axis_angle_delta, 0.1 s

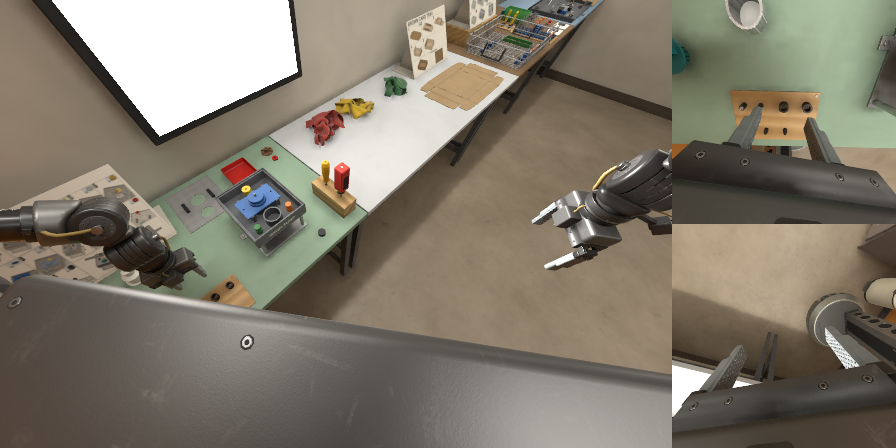R 419 -440 1128, 0 0 -100, -100 6 0, 110. L 253 456 956, 0 0 -100, 67 -75 0, 60. Base. Camera 117 10 1595, 51 8 -86, 15 -99 0

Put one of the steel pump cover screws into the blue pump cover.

right position: 0.0 0.0 0.0
left position: -4.9 1.6 -2.8; rotation: -0.44 -0.75 0.50 0.1
base: 0.0 0.0 0.0
